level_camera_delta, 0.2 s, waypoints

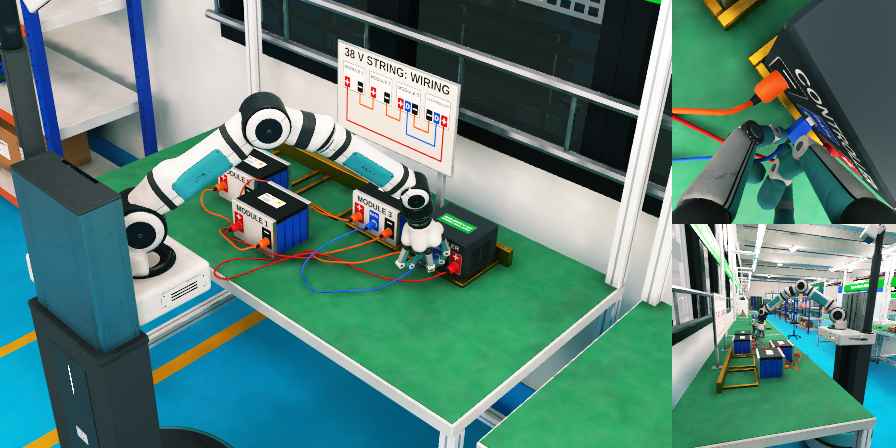R 237 1345 1894, 20 96 21, 71 0 -70, 10, tips 0 -7 144, -20 6 93, 10 16 145, -8 11 143, -26 -8 108. Base. Camera 1394, 0 54 84, 100 -1 0

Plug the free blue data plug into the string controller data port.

R508497507500500499490t500512492i500500500m496493496r503494496l500500500 B500500500
